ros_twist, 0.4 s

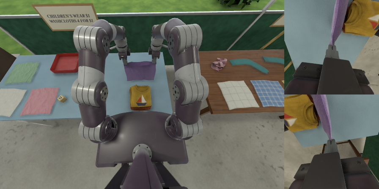R 538 -108 283, 1 0 -100, 100 0 1, 2. L 535 106 282, 0 0 -100, -100 1 0, 2. Base. Camera 2 -2 848, 42 -1 -91, -3 -100 0

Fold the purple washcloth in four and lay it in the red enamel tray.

right_twist: {linear: {x: 0.000, y: -0.002, z: 0.000}, angular: {x: 0.00, y: 0.00, z: 0.00}}
right_gripper: {position: 0.000}
left_twist: {linear: {x: 0.000, y: -0.002, z: 0.000}, angular: {x: 0.00, y: 0.00, z: 0.00}}
left_gripper: {position: 0.000}
cmd_vel: {linear: {x: 0.009, y: 0.077}, angular: {z: 0.000}}
